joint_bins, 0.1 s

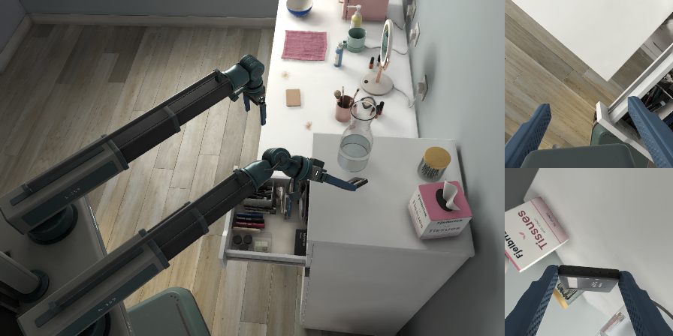R joints -13 108 142 -47 -53 5, 858 -133 384, 72 -44 -54, -9 71 -70, 62. L joints 12 169 189 -1 -90 0, 792 332 274, 0 1 -100, 21 -98 -1, 80. Torso joints 824. Camera 384 -618 1470, 20 52 -83, 89 -45 -7

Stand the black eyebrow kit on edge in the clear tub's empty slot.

122 125 125 122 125 102 168 128 128 128 128 128 128 255 128
